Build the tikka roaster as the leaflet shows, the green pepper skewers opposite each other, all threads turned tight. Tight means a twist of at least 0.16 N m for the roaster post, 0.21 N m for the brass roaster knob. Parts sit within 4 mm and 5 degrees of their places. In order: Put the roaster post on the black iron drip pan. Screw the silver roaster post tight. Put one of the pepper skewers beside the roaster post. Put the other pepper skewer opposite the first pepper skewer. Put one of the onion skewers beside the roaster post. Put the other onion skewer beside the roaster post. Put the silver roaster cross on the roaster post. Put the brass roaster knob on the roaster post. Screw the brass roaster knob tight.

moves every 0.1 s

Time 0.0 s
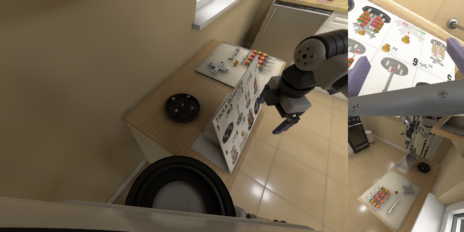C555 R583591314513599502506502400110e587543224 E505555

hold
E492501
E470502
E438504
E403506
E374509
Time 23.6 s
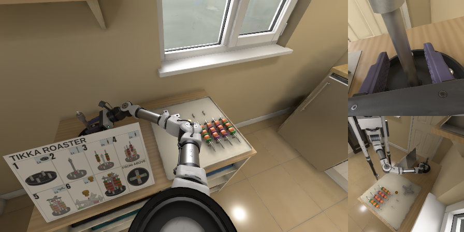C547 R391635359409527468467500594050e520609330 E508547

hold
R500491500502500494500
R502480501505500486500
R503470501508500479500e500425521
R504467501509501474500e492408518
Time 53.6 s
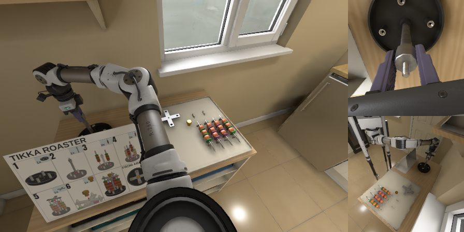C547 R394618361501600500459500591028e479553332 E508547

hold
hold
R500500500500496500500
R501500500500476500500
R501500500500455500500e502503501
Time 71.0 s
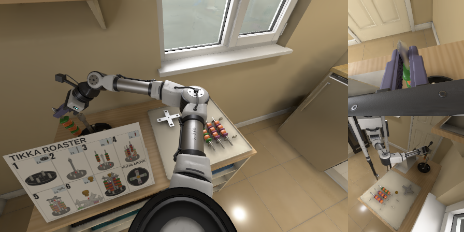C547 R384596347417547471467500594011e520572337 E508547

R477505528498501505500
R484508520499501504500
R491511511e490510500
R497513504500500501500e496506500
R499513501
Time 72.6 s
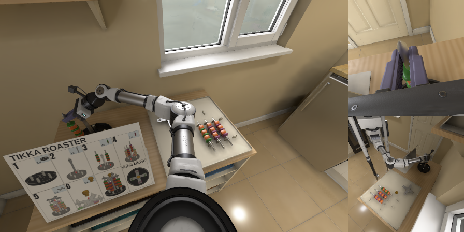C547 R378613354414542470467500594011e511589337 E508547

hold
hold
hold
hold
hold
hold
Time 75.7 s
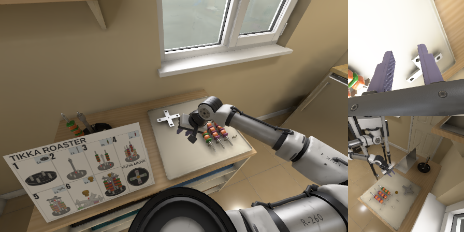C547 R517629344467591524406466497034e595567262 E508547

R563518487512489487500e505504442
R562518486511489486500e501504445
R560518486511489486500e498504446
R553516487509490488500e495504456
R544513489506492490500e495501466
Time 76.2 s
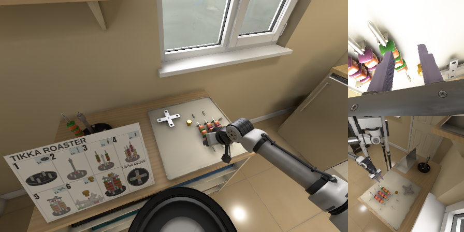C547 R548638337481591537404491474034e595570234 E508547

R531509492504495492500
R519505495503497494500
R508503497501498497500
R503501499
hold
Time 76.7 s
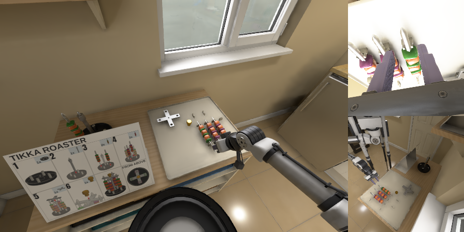C547 R557640334487591540405500468034e594570227 E508547

hold
R498509505
R497518510
R496523513
R497522513
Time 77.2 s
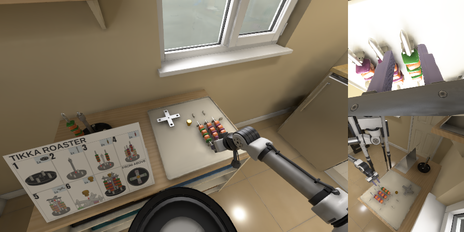C547 R556646337487591539405500468034e595574232 E508547

R497520511
R497518509
R497515507e501506511
R498512504500500500466e500504509
R500507503
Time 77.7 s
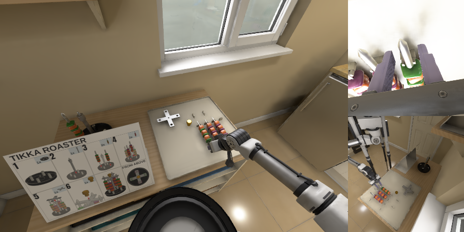C547 R555655341487591539405500468034e595579238 E508547

hold
R500501500
hold
R500500500
hold
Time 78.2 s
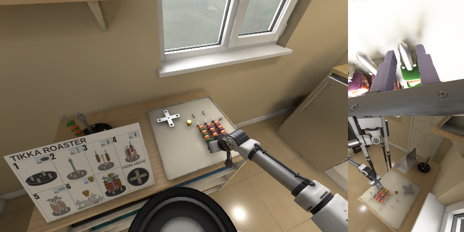C547 R555656342487591539405500468021e595580238 E508547

hold
hold
hold
R499484500
R495468501499502502500
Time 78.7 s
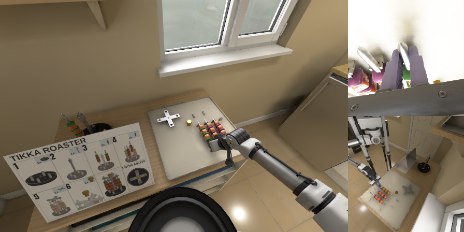C547 R554652342487591539405500468011e595579238 E508547

R478462504496507507500
R461467508494513512500e502491524
R449472510491517514500e502493536
R445476510490519515500e500496542
R444477510489519515500e498498545
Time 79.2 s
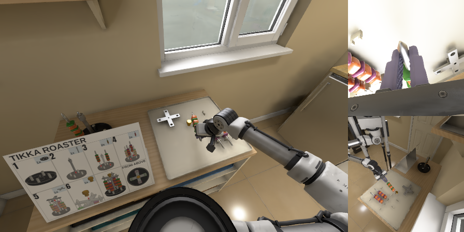C547 R533637346477592531403477496011e596573252 E508547

R444478510488519515500e496499546
R444478511487519515500
R444478511487519514500
R444477510487519513500
R444477510487518513500
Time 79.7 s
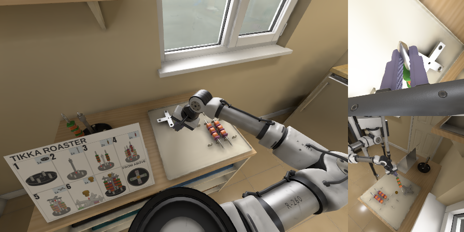C547 R504626352463591519416459536011e592573276 E508547

R444477510486518513500
R444477510485519512500
R444477510485519512500e475482542
R444477511485518511500
R445476511484518511500
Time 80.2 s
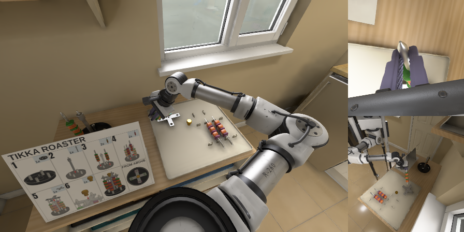C547 R478614357451587509440459568011e580567299 E508547

R445475511483518511500e470494537
R445477511483518510500e470494534
R445477510483517509500e468493532
R445477510482517509500e464493531
R446477511482516509500e464493528
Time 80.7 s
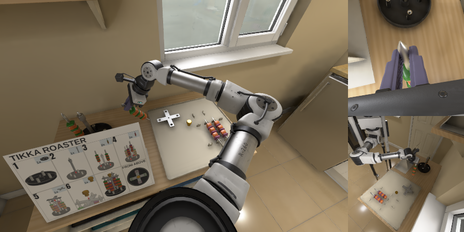C547 R446602363437578499475480595011e563565318 E508547

R450478510483515508500e466494524
R456481508484513507500e470494519
R468486506488509505500e476497514
R480491504493505503500
R491495502497503501500
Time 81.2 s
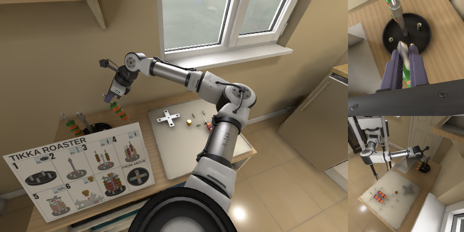C547 R429594366430571495492500600011e549563327 E508547

hold
hold
hold
R486502499499500506500
R471503498499500512500
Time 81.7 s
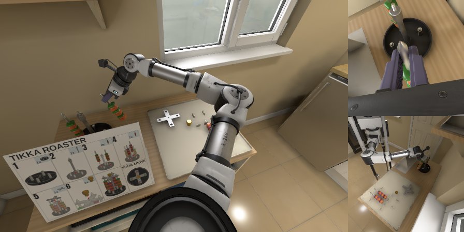C547 R425594366426567494493501600011e548564328 E508547

R460504497499499517500
R458504497499500518500e485535508
R462505497499500517500e483533507
R470506497499500513500
R481508498499500508500
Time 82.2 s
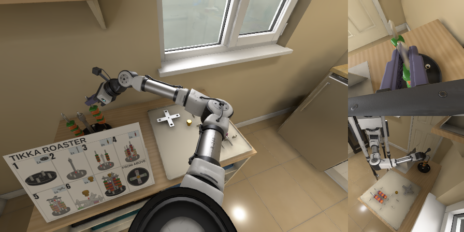C547 R406597365411545493492500600011e540581331 E508547

R490511499500500504500
R497512500500500502500
R500513500
R501514500
R501516500
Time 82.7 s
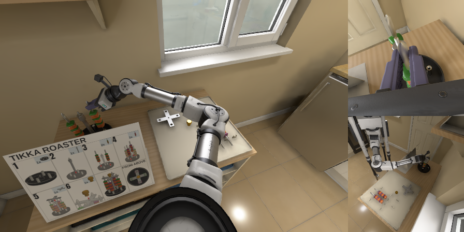C547 R405604365410543493492500600011e539588331 E508547

R500518500
R500519500
R500518500
R500514500
R500508500
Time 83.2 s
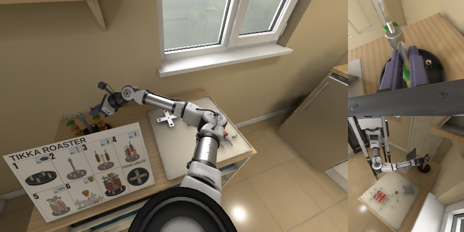C547 R405612365410542493492500600011e539594330 E508547

hold
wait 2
R500503500500500499523
R500502500
hold
hold
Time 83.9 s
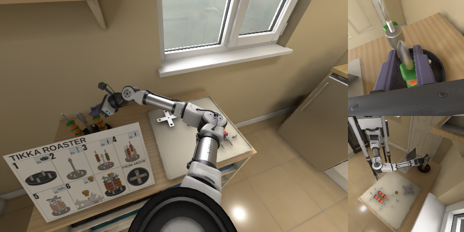C547 R405613365410543493492500600029e539594330 E508547

R500500500500500500500
hold
hold
hold
R503485500e504488501
R508469500e509478501
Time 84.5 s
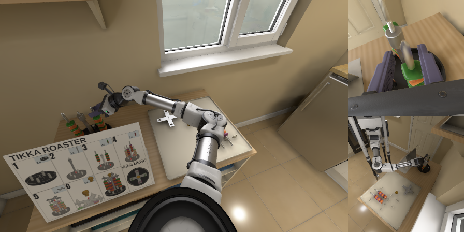C547 R405611365410543493492500600034e539592330 E508547

R520458501504500499500
R531461501510498497500
R547480501517497494500
R559502500523495492500e544490476
R565515499526493490500e547496470
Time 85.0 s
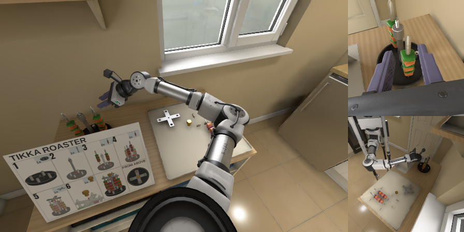C547 R421597365413549499489483598034e554582324 E508547

R566517498527491489500e546498466
R566518496526491488500
R566518495525491487500
R566519494524491486500e538499458
R566519494523490486500e536499455
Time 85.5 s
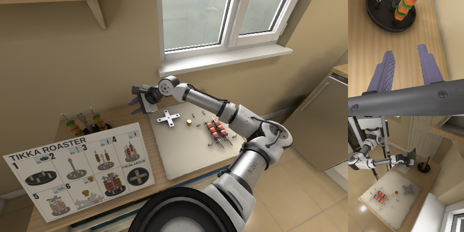C547 R455606363423563513468446578034e576582305 E508547

R565519493523489485500e532502453
R565519491522489485500e529504450
R565519490521489484500e526503448
R565520489520489484500e523505445
R564520489520489484500e518504445
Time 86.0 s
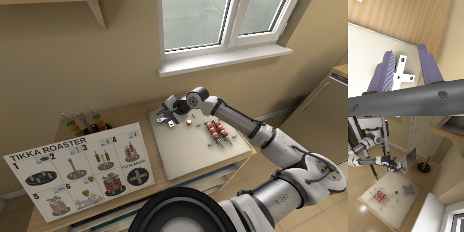C547 R488615358438574527440433545034e591584278 E508547

R564520488519489483500e515504443
R564520486518489483500e510506442
R563519485517489483500e506507441
R563521484517488482500e502506441
R563521484516488481500e499504442
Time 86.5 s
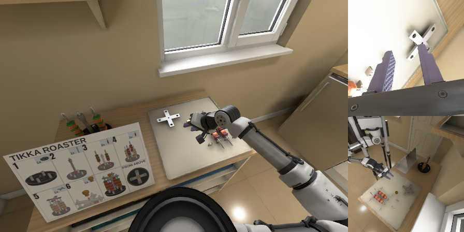C547 R524627350455578543415448506034e595587247 E508547

R562521483515489481500e494507445
R561520482515489481500e490508446
R561520481514489481500e487508449
R560521481513489481500e485508453
R552519482510490483500e486506462
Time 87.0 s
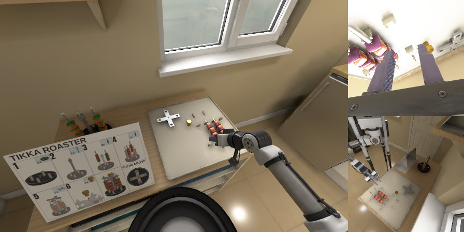C547 R556637341471578556405480478034e590591220 E508547

R543515485508492485500e488504471
R531510489505495489500e492501482
R520507493503497492500
R509503497
hold
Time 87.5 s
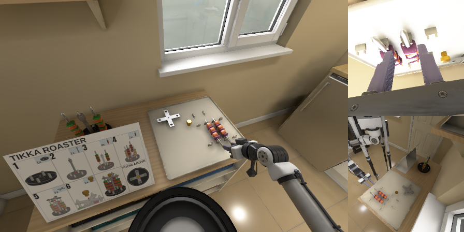C547 R570642336479577560405500468034e586593210 E508547

R500500500500500500500
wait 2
R497511509
R495521517
R493526520
R494523518
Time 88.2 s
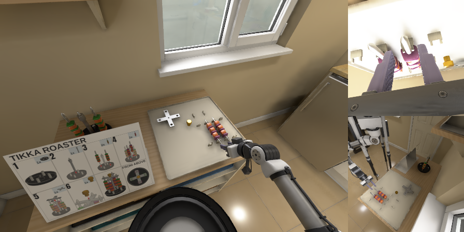C547 R568649341479577560405500468034e587597216 E508547

R495519515
R496515512500500500466
R497509507
hold
hold
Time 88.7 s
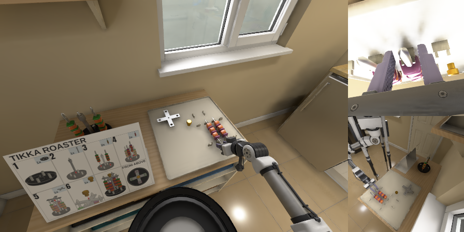C547 R566656346479577560405500468027e588601222 E508547

R500500500
hold
hold
hold
hold
R499484500e504488501
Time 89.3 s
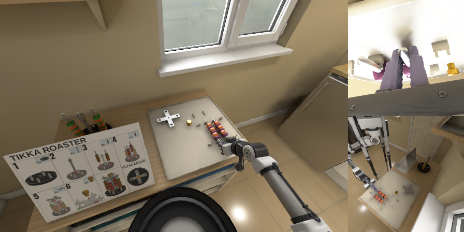C547 R567656346479577560405500468011e588601222 E508547

R494467501499501501500
R477459502495504506500
R460463502491507512500
R448469503488509514500e511483530
R444473503486511514500e511483537
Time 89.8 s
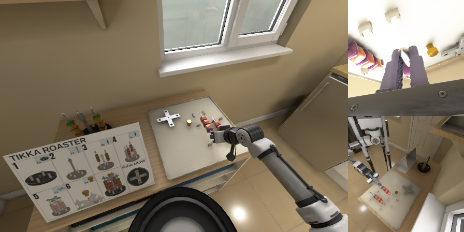C547 R550637347474582551404481480011e592592229 E508547

R443474503485511514500e510484541
R443475503485512514500e507486545
R443475503485512514500e504485548
R442475503485512513500e500486552
R442476503484512512500e497487554
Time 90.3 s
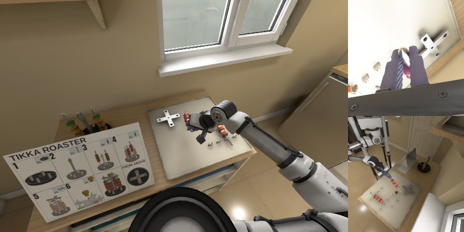C547 R520625349464587534410458509011e596583254 E508547

R442477503484512512500e492486556
R442477503483512511500e489485556
R442477503483513511500e484485556
R441478503483513510500e481484554
R441478503483513510500e478487552
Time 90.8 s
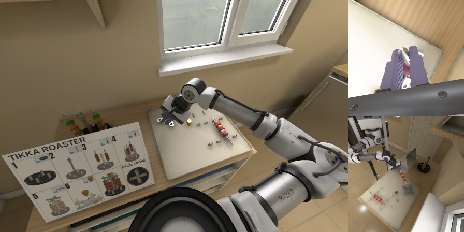C547 R490613350454587516424452543011e589575283 E508547

R441478503482512509500
R441480503481512508500e470489549
R441480503481512508500e468487545
R441480503481513507500e464489543
R441480503480513506500e461491541
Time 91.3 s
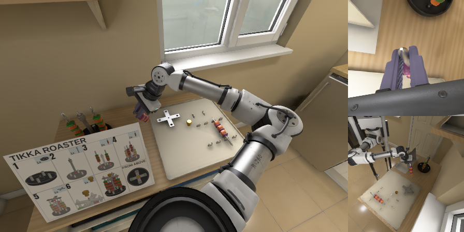C547 R460603352444583498443464574011e573568309 E508547

R441481503480512506500e460492537
R441481503480512506500e458494534
R441482503480512505500e457496531
R445484503481511504500e457496527
R452487503483509502500e460496522
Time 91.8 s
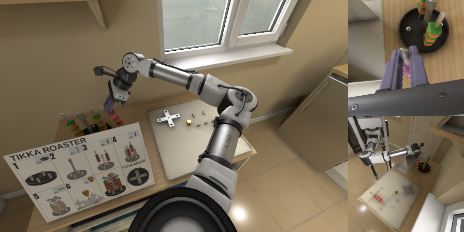C547 R430594354436574481462490592011e551565326 E508547

R465490502487506501500e470498515
R478493501491504501500e481500509
R490497500e491500504
hold
R500499500
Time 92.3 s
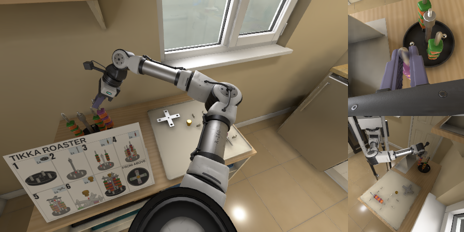C547 R422592354434571477467500594011e541565331 E508547

hold
R498500500
R486502495500500501500
R473505490499500503500
R463506487499500504500
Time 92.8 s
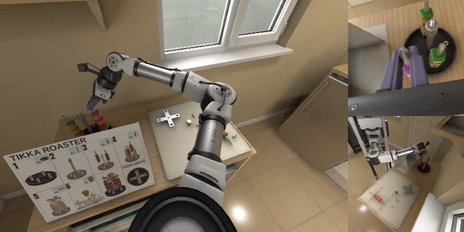C547 R416593353433570476467500594011e538566332 E508547

R460507486499500504500e474503509
R461507486499501504500
R466507488499501504500
R477509492499500503500
R487512496
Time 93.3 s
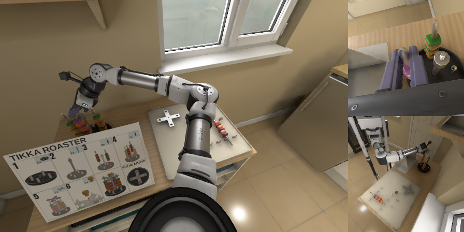C547 R399597347428565475467500594011e527568336 E508547

R495513498
R499513499
R501515500
R501516501
R500518500e501507500
